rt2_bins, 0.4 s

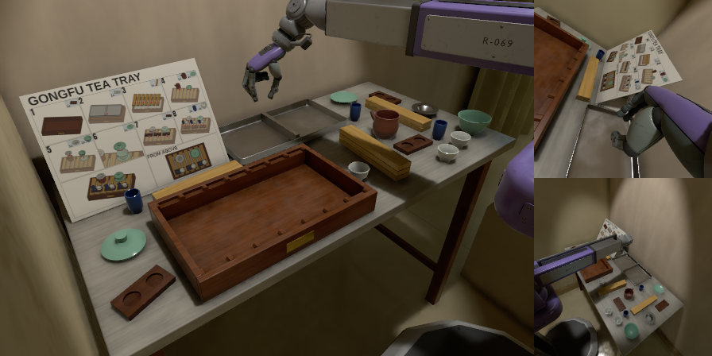R 761 127 174, 0 0 -100, 49 87 0, 28, tips 15 27 121, 23 69 123, 6 70 122, -8 31 77, -18 32 70. Base. Camera 30 739 575, 62 -53 -58, -66 -75 -3

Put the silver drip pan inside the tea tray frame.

0 156 71 87 128 129 180 156 128 128 128 128 128 128 128 128 128 128 128 128 128 128 128 128 128 128
